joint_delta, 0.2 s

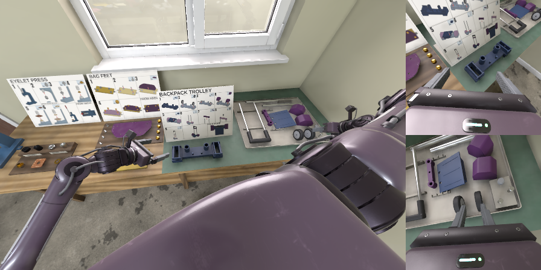R joints 3 95 -101 48 44 26 -30, 192 -827 116, 51 -18 -84, -51 -85 -13, 34. L joints 29 35 -41 106 -56 -19 -130, 487 -17 180, 28 -71 -65, -93 -37 0, 110. Torso joints 760. Base. Head -30 54. Camera 117 -40 711, 51 -29 -81, -50 -87 0

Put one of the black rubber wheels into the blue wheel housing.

R480464475455535444450500 B500500500 E501500
